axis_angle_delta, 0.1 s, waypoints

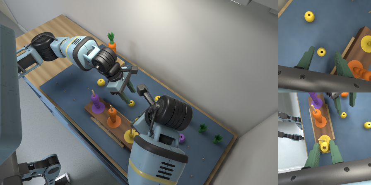R 581 -121 205, -17 43 -89, 93 36 -1, 25. L 629 44 95, 30 -35 -89, -74 -67 2, 50. Base. Camera 449 -342 774, 27 47 -84, 88 -47 3

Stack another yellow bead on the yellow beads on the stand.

right position: -0.5 0.3 0.7; rotation: 0.17 0.41 -0.89 0.5; gripper: 2.3
left position: 0.5 -0.1 -1.2; rotation: 0.03 -0.51 -0.86 1.3
base: 0.0 0.1 0.0
